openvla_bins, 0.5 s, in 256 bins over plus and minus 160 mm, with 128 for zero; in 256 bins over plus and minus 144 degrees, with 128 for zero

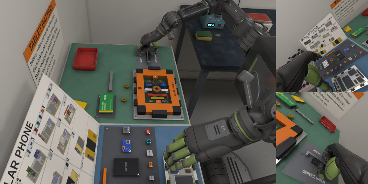R 49 -196 1152, -6 69 72, -100 -2 -7, 11, tips 18 28 107, 18 66 107, 7 43 74, -10 41 63, -21 38 58. L 129 145 512, -7 68 73, 100 2 7, 96, tips 15 12 123, 21 -106 124, 4 -106 125, -13 -107 122, -28 -104 102. Base. Camera 710, 7 -68 -73

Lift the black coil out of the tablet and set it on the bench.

130 115 114 128 128 128 29 128 128 128 128 128 128 128 128 128 128 127 129 128 129 129 128 128 128 128 128 128 255 128 128 128 128 128 128 128 128 128 128 128 128 128 128 128 128 128 128
